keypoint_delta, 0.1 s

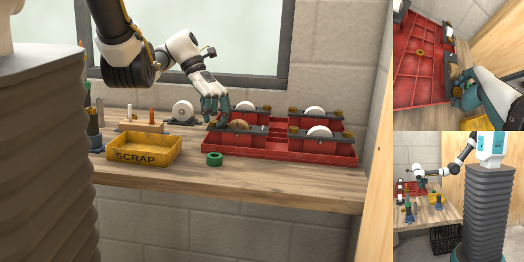R 53 325 1005, 0 100 0, 73 0 -68, 33, tips 15 23 124, 24 70 125, 6 71 125, -10 40 66, -22 39 60. Base. Camera 406, 0 34 94, 100 -1 0

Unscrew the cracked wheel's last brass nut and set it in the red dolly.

R500500500504500497497500504t500504500i500495500m500495500r500500500l500500500 B500500500
